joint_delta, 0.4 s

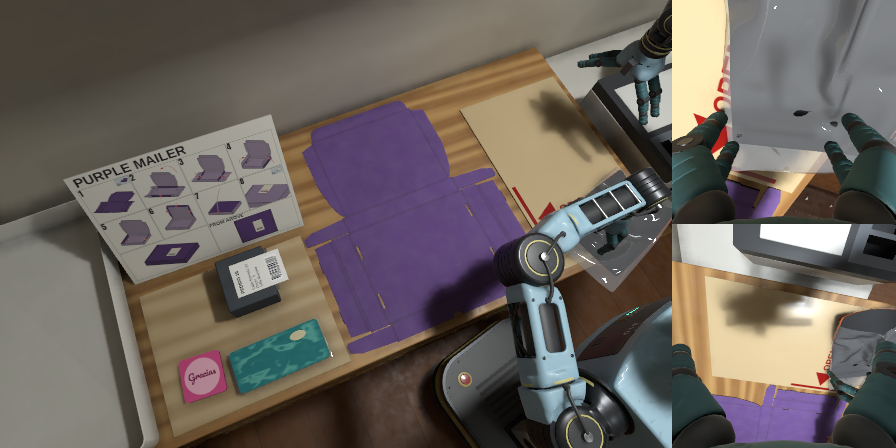R joints 116 57 -92 77 -80 111 23, 501 -373 200, 0 0 -100, -100 2 0, 112, tips 18 -94 113, 19 92 114, -19 93 114, -19 -93 114. L joints 99 -21 -94 79 -81 85 -69, 296 -196 25, 0 0 -100, -98 -21 0, 112, tips 18 67 128, 19 -66 129, -19 -60 130, -19 55 131. Torso joints 544. Base. Camera 310 518 1030, 31 -21 -93, -56 -83 0

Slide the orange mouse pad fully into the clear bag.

R500501500501500500500500t500499499i500502498m500502498r500499499 L500499500503501500503457t500475506i500533505m500530502r500473500
